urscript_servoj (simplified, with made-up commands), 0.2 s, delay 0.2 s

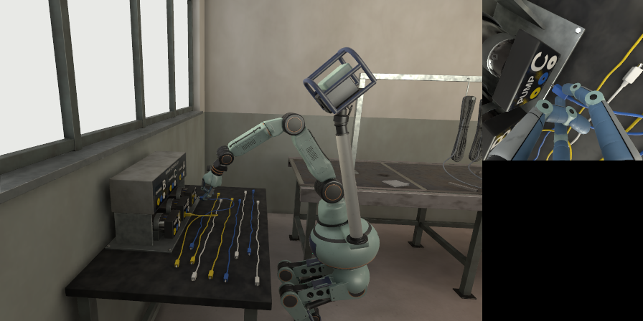R joints -7 13 96 -22 34 -157, 600 20 59, 43 -14 -89, -90 -2 -43, 19, tips 0 29 103, 12 1 148, -12 2 148. Torso joints 45. Base. Camera 343 1421 599, 5 -97 -24, -100 -6 3
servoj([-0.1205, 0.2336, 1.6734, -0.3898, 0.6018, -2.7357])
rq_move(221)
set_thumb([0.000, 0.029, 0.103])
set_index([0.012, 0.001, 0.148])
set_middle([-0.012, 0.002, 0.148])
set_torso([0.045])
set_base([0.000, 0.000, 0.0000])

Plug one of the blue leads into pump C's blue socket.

servoj([-0.1187, 0.2521, 1.6514, -0.3921, 0.5948, -2.7409])
rq_move(248)
set_index([-0.006, 0.000, 0.140])
set_middle([0.006, 0.000, 0.140])
set_base([0.000, 0.000, -0.0001])
